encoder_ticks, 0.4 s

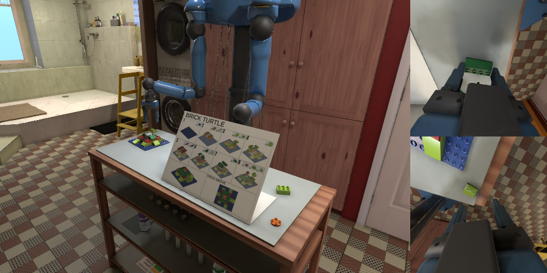R joints 29 -8 116 0 -108 -60, 340 -360 78, -1 1 -100, 51 -86 -1, 63. L joints 19 -7 108 0 -101 -120, 376 315 40, 1 0 -100, -98 20 -1, 62. Torso joints 760. Base. Camera 1268 870 554, -71 -60 -36, -65 76 0
2379,1955,3368,2049,815,1369,63,2263,1968,3277,2052,902,678,62,760,0,0,2048

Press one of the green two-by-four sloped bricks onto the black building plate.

2379,1955,3368,2049,815,1369,63,2263,1968,3280,2052,898,678,45,760,0,0,2048
